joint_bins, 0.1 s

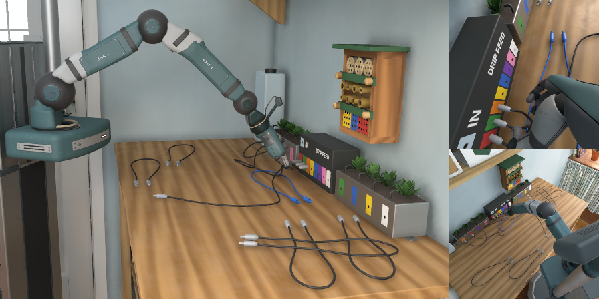R joints -25 50 84 12 113, 700 322 77, 35 77 -54, 38 -64 -67, 32, tips 15 14 108, 16 79 109, 6 44 75. Torso joints 649. Base. Camera 977 -1343 479, -28 93 -22, 96 29 2

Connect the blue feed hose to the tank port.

128 123 135 126 128 86 128 128 128 128 128 128 128 128 128 128 128 128 128
